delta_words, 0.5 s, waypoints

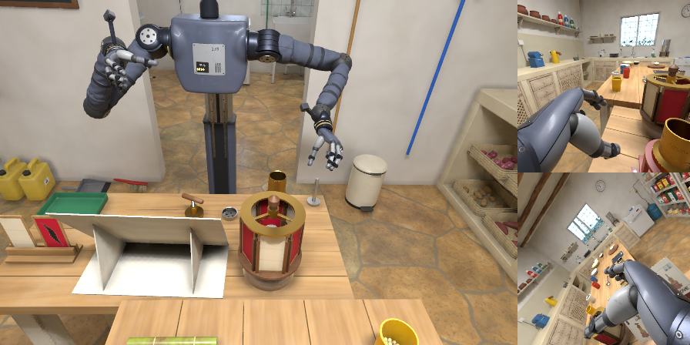R -313 258 836, 90 9 -42, -42 2 -91, 96, tips 15 -12 123, 21 106 124, 4 106 125, -13 107 122, -28 104 102. L 226 568 868, -35 71 -61, -57 36 74, 75, tips 15 -2 124, 24 -91 126, 6 -92 125, -10 -40 66, -22 -39 59. Camera 787, 2 57 82, 100 -3 0

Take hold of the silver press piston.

R right 0 tipaway 0 L right 52 down 61 away 110 tipaway 13 ccw 21 tipleft 17 open 1t500500500m500499500r500500500l500500500
